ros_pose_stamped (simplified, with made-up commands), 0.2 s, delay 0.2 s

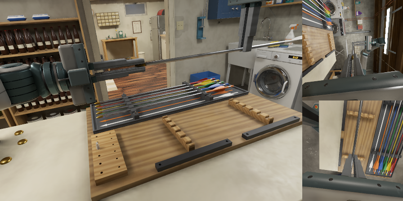R 501 -399 284, 0 0 -100, 98 -21 0, 8. L 573 -68 279, -21 -98 0, 7 -2 100, 8. Base. Camera 202 128 373, 78 -47 -42, -54 -84 -7
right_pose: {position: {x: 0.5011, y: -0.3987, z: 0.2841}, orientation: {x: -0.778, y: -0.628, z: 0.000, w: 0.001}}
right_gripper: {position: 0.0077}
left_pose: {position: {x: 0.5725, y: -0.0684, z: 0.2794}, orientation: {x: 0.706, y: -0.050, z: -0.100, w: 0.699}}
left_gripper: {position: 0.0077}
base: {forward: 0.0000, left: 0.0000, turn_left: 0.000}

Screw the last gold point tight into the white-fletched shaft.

right_pose: {position: {x: 0.5010, y: -0.3992, z: 0.2839}, orientation: {x: -0.778, y: -0.628, z: 0.001, w: 0.000}}
right_gripper: {position: 0.0000}
left_pose: {position: {x: 0.5719, y: -0.0691, z: 0.2792}, orientation: {x: 0.568, y: -0.418, z: 0.290, w: 0.646}}
left_gripper: {position: 0.0000}
base: {forward: 0.0002, left: -0.0001, turn_left: 0.000}
